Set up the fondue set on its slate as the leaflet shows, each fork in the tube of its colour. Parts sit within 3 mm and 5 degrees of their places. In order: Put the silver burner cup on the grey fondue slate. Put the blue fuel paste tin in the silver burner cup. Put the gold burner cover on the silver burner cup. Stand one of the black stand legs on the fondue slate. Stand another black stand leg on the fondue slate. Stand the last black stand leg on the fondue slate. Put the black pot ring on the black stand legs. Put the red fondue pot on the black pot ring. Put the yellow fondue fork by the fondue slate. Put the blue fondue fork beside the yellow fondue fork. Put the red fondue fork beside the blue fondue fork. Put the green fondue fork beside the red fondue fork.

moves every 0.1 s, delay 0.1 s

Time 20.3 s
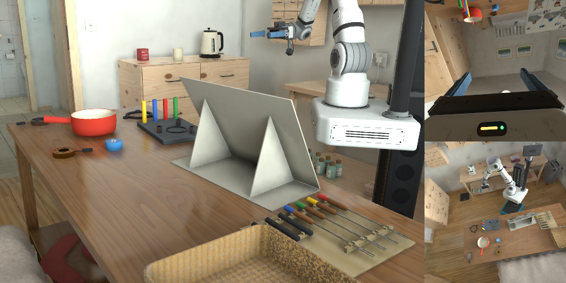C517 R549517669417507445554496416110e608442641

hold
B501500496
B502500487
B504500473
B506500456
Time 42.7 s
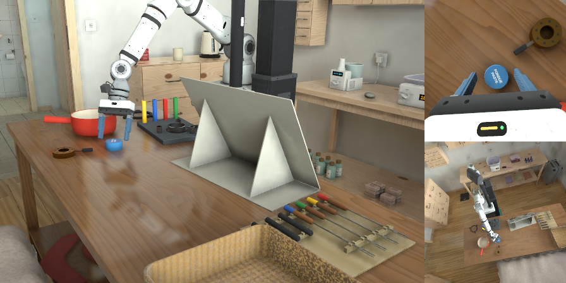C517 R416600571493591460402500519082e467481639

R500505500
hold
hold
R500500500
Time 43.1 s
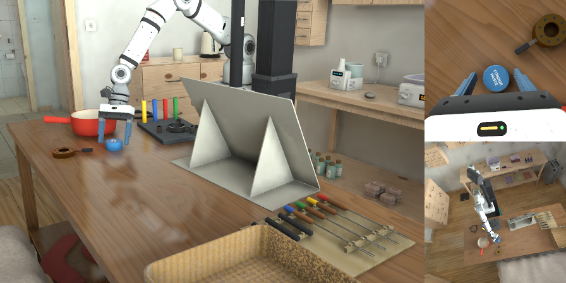C517 R416602571493591460402500519082e467482639

R500500500500500500460
R500500500500500500460
R500500500500500500460
R500500500500500500460
R500499500500500500460
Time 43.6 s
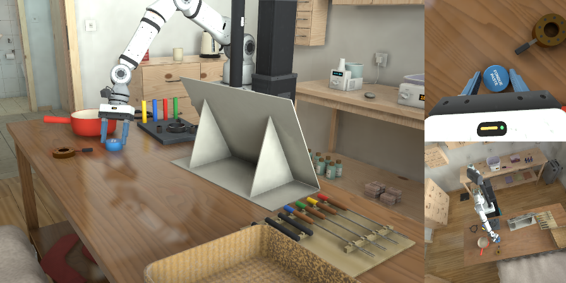C517 R416602571493591460402500519056e467482639

R500499500500500500490
R500499500500500500490
R500497500500500500490
R501493501
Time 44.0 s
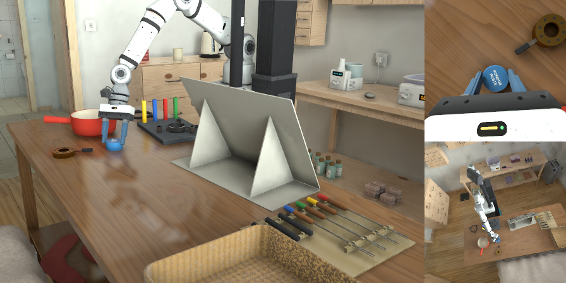C517 R416602571493591460402500519055e467481639

R503486502500499500500
R506480505500497500500
R513474511500495500500
R521472517500493500500
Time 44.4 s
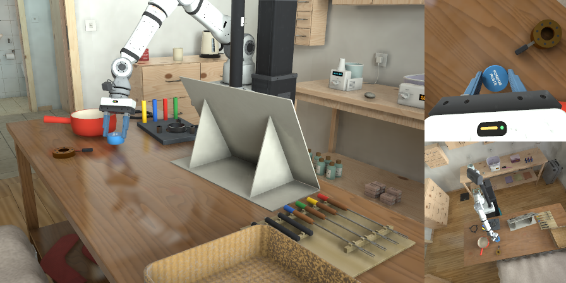C517 R418596572494591460401500516055e469477641

R529474524500492500500
R535479530500491500500
R539484533500491500500
R541488534501492500500
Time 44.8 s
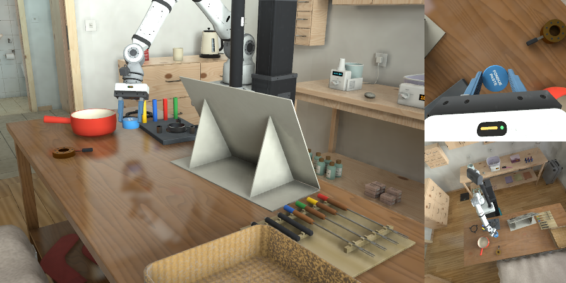C517 R433584585499591459400499502055e478460651

R542491534501492500500
R542493534501492499500
R542496535500492499500
R542499535500491500500
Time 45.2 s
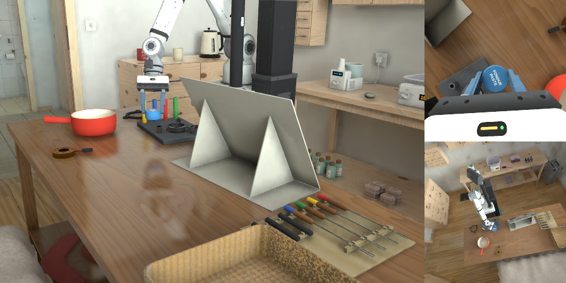C517 R451581599504591459400500491055e487450659

R539505532501491500500
R534510528501491499500
R524514520501492499500
R515515514500494500500
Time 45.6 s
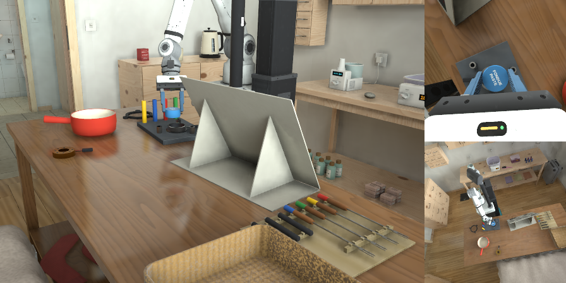C517 R465584611509591460402500478055e490447662

R508513507500497500500
R503509502
hold
R500501500
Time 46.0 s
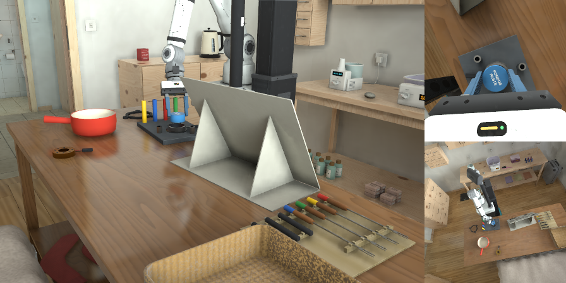C517 R468589612510591460403500475055e488449660

hold
hold
R500502499
R500504499
R499506498
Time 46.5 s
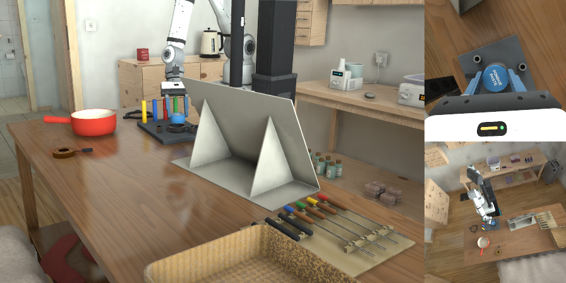C517 R468589612510591460403500475055e487449660

R498506498
R499507499
R500507500
R500508501
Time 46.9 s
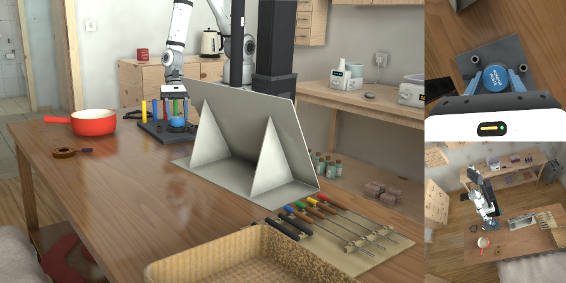C517 R467593612510591460403500475055e485452657

R500510501
R500509500
R500506500
R500503500
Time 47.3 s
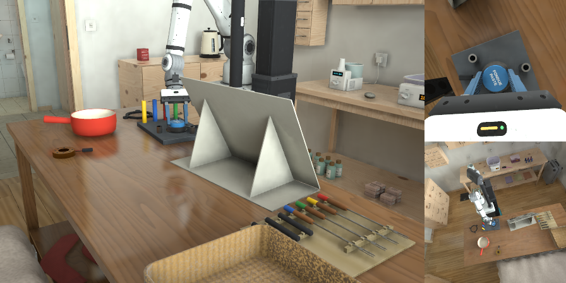C517 R467596612510591460403500476055e483454655

hold
R500502500501499500500
hold
hold
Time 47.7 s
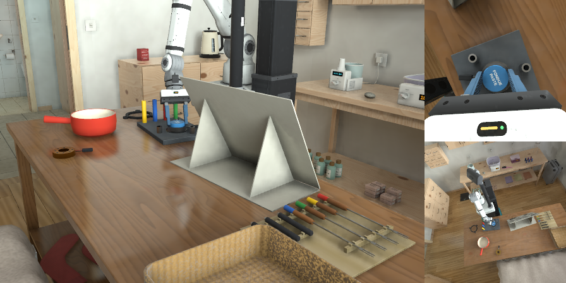C517 R467596612510591461403500475055e483454655

R500502500500500500519
hold
hold
hold
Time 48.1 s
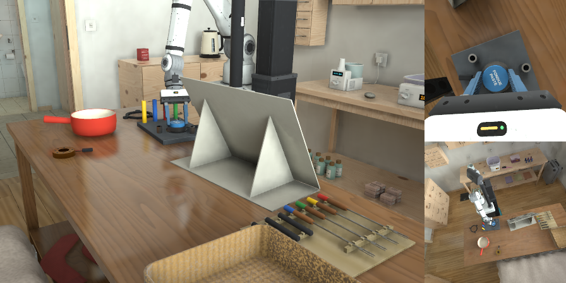C517 R467596612510591460403500475065e483454655

hold
R502502501
hold
hold
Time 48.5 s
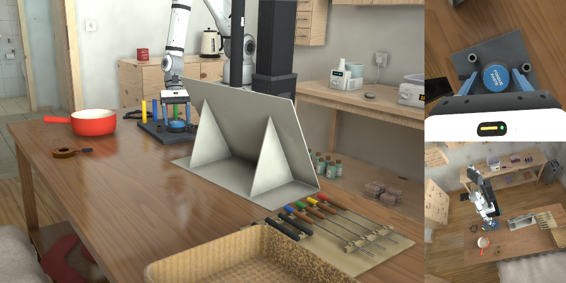C517 R467597612511591461403500475074e482455655

hold
R500496500500500500516
R498492499500501500500
R494485496499503500500
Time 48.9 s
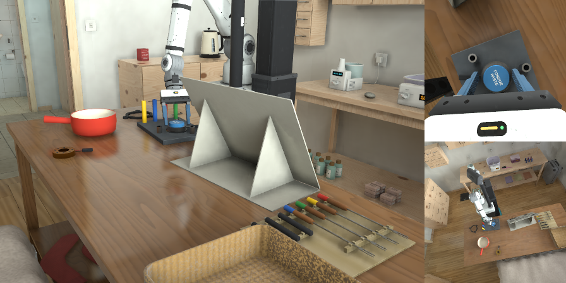C517 R467596612510591461403500475074e483454655

R487480491499507500500
R476480484498510499500
R465484477498512499500
R457490473498512499500
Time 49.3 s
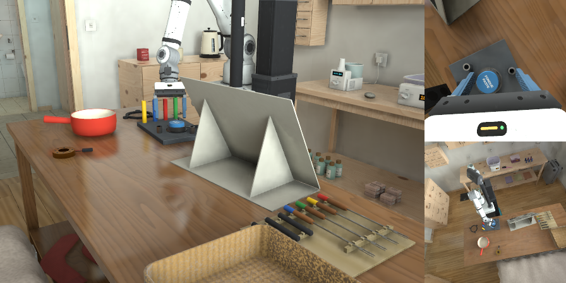C517 R457588605506590458401501489090e485451658

R454495470497511500500
R452498468497510500500
R452500468498509500500
R452502468498508501500
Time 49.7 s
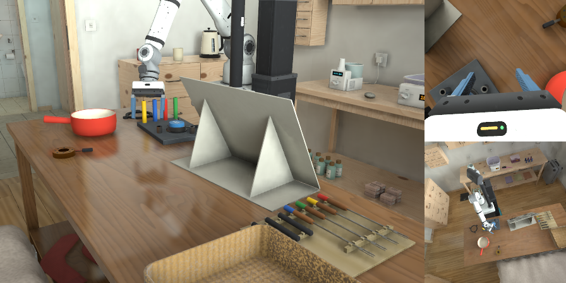C517 R437587592500589455400501504090e478458654

R452503468498507501500
R451504469498507501500
R451504469498507501500
R452504468498508500500
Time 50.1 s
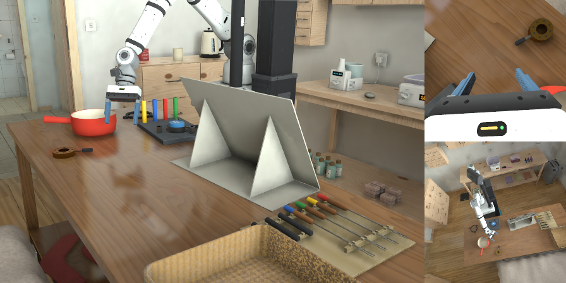C517 R415588579494588453401501514090e469470648

R453505468498508500500
R453505468498508501500
R453505468498509501500
R457506470498510501500
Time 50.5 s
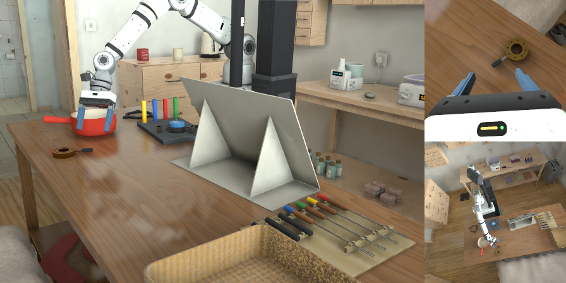C517 R397590567489587453403501525090e463481644

R463506473497510501500
R473504479497508502500
R482502486498506502500
R492501493
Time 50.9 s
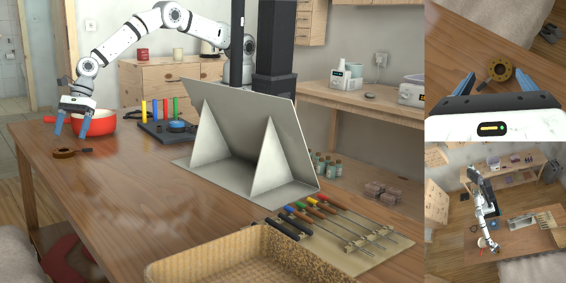C517 R382593557480586453407500538090e457500638

R498501497
hold
hold
R500503499
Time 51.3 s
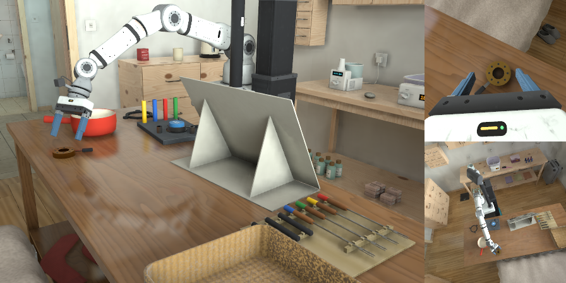C517 R381593556480586452408500539090e457501638

R499507498
R497513497
R495517496
R495518496
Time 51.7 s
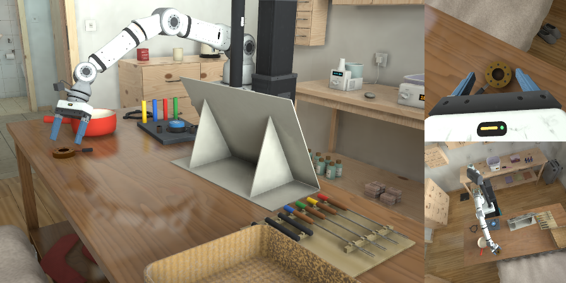C517 R380598555480586452408500539090e456506637

R496517497
R498514498
R499512499
R499509499
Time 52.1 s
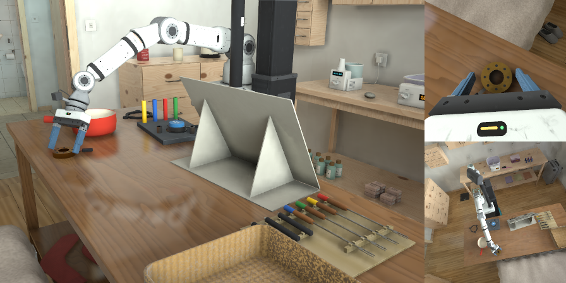C517 R379604554480586452408500539090e455513636

R499505499
R500502500
hold
hold
R500500500
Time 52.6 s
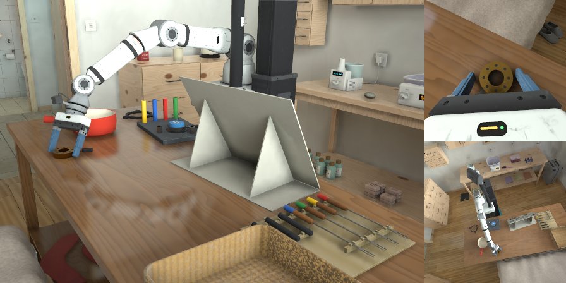C517 R379606554480586452408500539090e454514635

R500500500500500499460
R500500500500500499460
R500500500500500500460
R500500500500500501460
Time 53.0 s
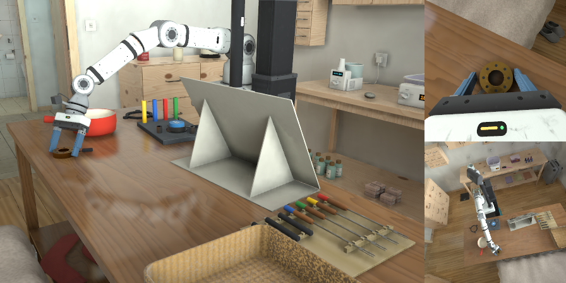C517 R378606554480586452408500539074e454515636

R500500500500500500460
R500500500500500500490
R500499500500500500490
R500497500500500500490
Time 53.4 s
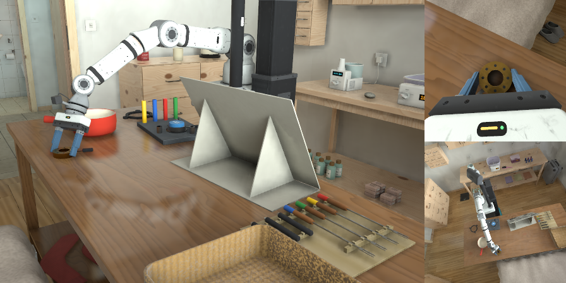C517 R379606554480586452408500539069e454515635

R501492500
R503485502500499501500
R507479505500497500500
R515474511500495500500
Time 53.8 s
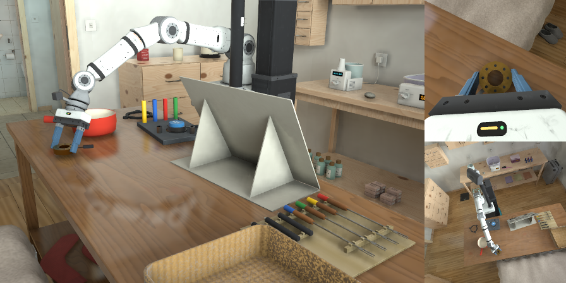C517 R380602554480585452407499537069e455511636

R524472517500493500500
R534474523500492500500
R541479527501491500500
R544484530501492500500
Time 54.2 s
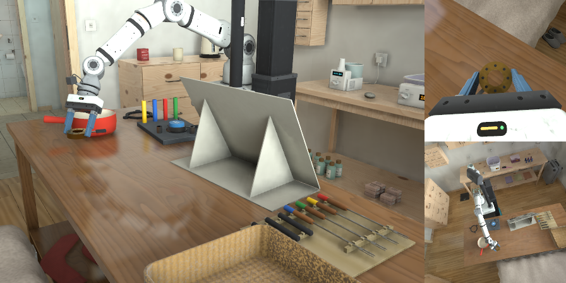C517 R394590564486585450403499526069e461486642

R545487531501492499500
R546490531500493499500
R546491531500493499500
R547492532501493499500
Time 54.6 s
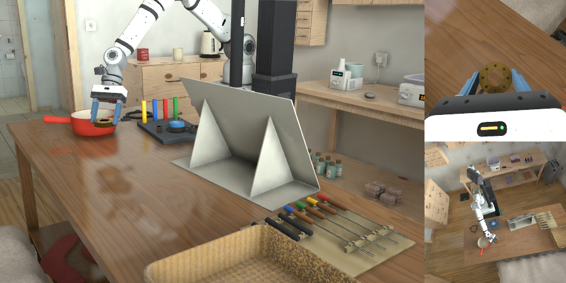C517 R413585577491585448401499516069e469469649

R546493532501493500500
R546495531500494500500
R547496531500493499500
R547497532501493499500
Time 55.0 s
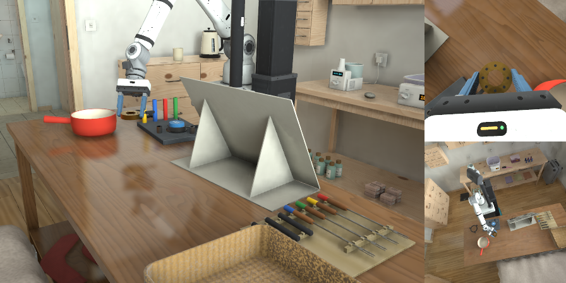C517 R431582588495585448400499508069e476459654

R547498532501493499500
R547499531500492500500
R546501531500491500500
R543506529500491499500
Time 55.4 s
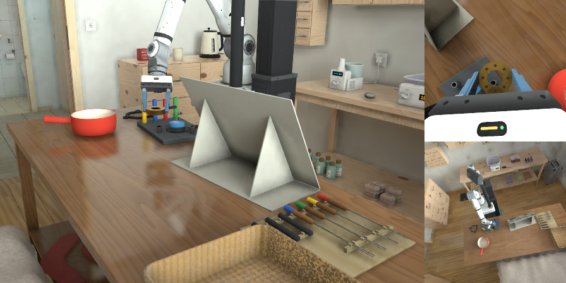C517 R453581603502585448400499495069e486449662

R538511526500491499500
R528515519501492499500
R518516512501494500500
R509513506
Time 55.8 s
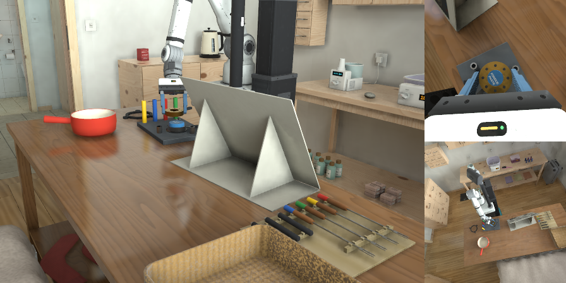C517 R465586611508585448401500485069e486448663

R504509502
hold
R500501500
hold
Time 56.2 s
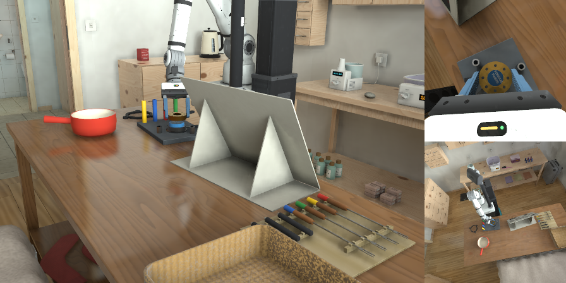C517 R467589612508585449401500483069e484450660

hold
R500502500500500499500
R500505499
R499507499
R499507499
R500508500
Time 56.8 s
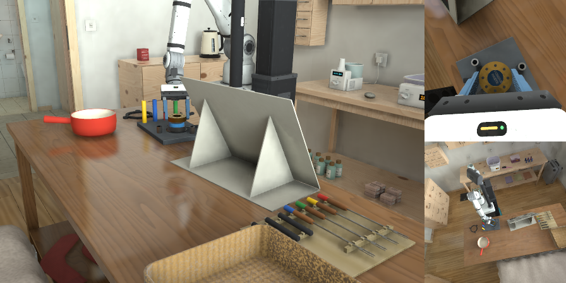C517 R467591612509585449401500483069e482452659

R500509501
R500509501
R500507500
R500504500
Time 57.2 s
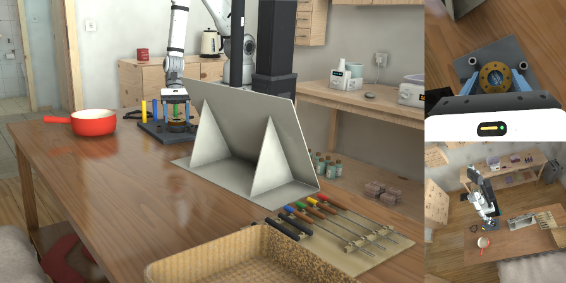C517 R467596612509585449401500483069e479455657

hold
hold
R500502501500500500515
hold
hold
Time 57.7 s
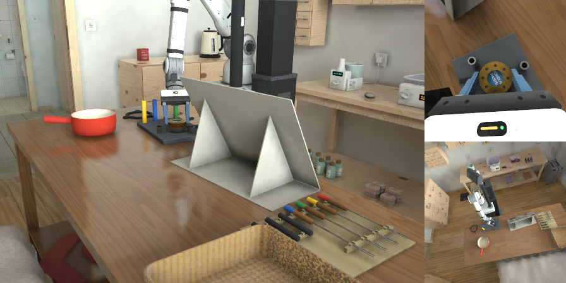C517 R467596612509585448401501483069e479456657

hold
hold
R501499500
R501495500
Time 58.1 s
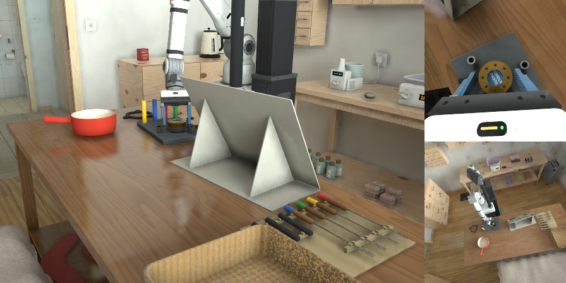C517 R467596612509585448401501483084e479456656

R500488499
R500481499
R500478500
R499482500
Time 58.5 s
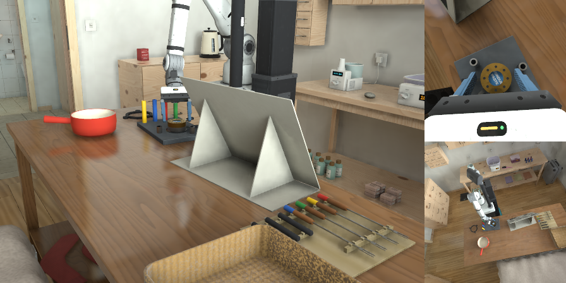C517 R467590611509585448401501483084e484451660

R499491500
hold
R500500500
hold
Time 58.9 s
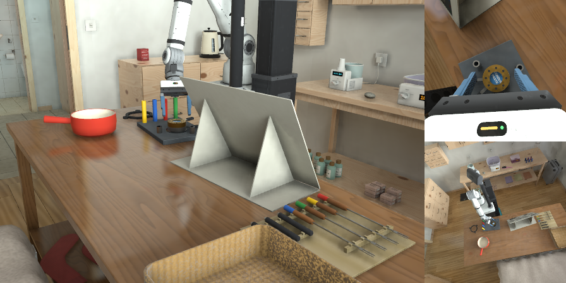C517 R467587611509585448401501483084e485449662

R499498501500502499460
R495496504500505498460
R490492509501511495460
R485486514501518492460
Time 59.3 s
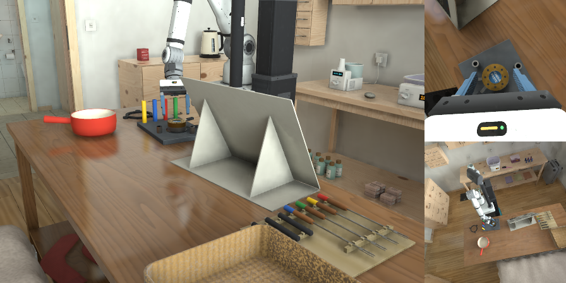C517 R465586613509585448401503489074e485449663

R481480520501525489460
R479475525501530486500
R478473529501532485500
R480472532501532485500
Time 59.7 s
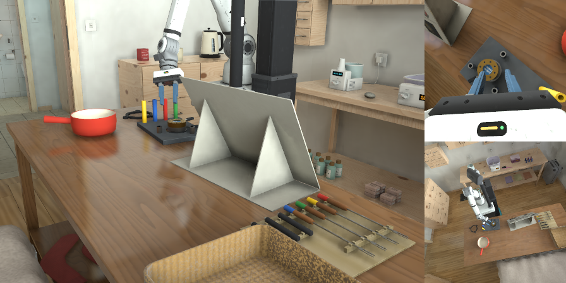C517 R457577622503585447406521527038e488444672

R482471534500532485500
R484471535499533485500
R486471537499533485500
R487471539499532484500
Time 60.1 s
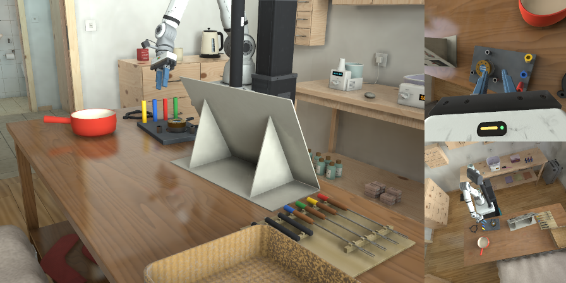C517 R449563639496585447442541570030e500435689

R488471540498532484500
R489472540497533485500
R490473541497533485500
R491473542497532485500
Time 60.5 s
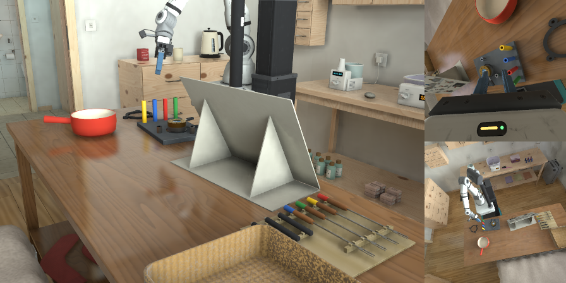C517 R445550657489584447491552585030e513432698

R491474543496532485500
R492475543495532485500
R492476543495532485500
R493477542495533485500
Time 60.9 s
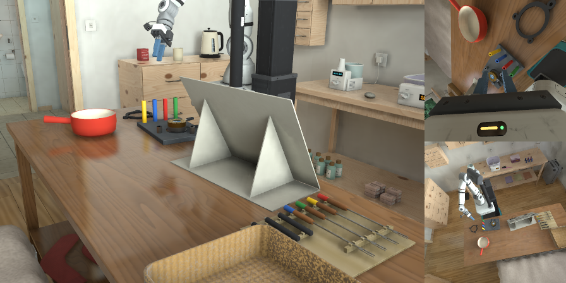C517 R441539676483584448542554573030e523431701

R494479542494533486500
R494480541494532487500
R494482540493532486500
R496484539493533486500
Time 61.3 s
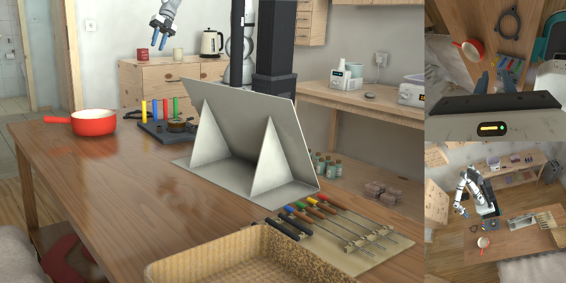C517 R439531694475583451581546537030e528430701

R497485537493533487500
R498487535492532488500
R498489533492532488500
R499491531491533488500
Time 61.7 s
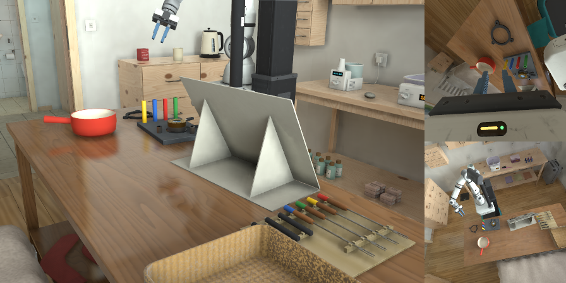C517 R439525709468583455595530489030e530430700

R501493528491533488500
R503496525491533489500
R504498521492531490500
R505500516492528491500
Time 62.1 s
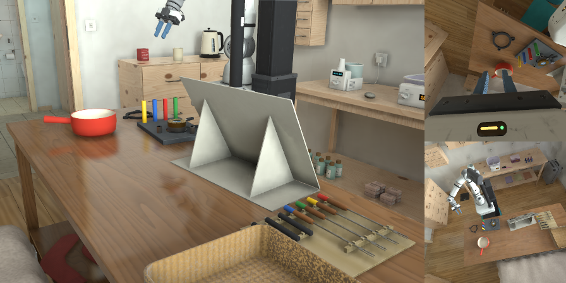C517 R440523720461584461581510442030e532430699

R504501511493521493500
R502501507496514496500
R501500503498508498500
R501500501
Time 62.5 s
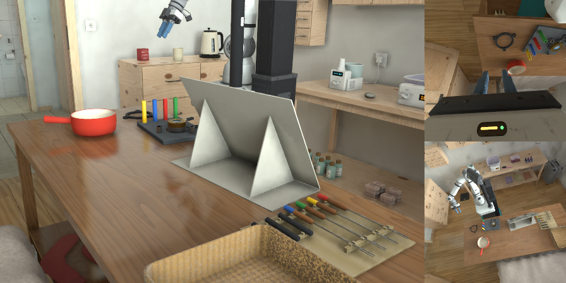C517 R441523724458584465565500424030e533430698

hold
hold
hold
B499500500
